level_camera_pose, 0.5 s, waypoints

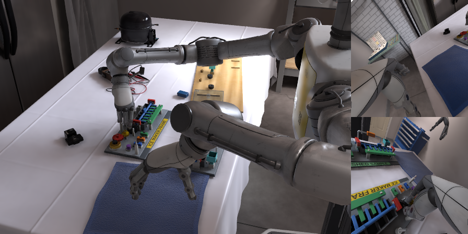R -179 818 1225, 0 100 0, 18 0 -98, 5, tips 16 35 134, 17 66 135, 7 47 81, -11 43 72. L -28 619 659, 0 100 0, 99 0 -15, 104, tips 9 10 133, 25 -112 135, 6 -113 135, -11 -113 131. Base. Camera 875, 0 54 84, 100 1 0
R455704556500600500518500402005t500500500i500500500m500500500r500500500 L493655415500600500599500485104t500500500i500500500m500500500r500500500 B500500500

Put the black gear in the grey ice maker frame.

R455707556500600500518500402005i500501500
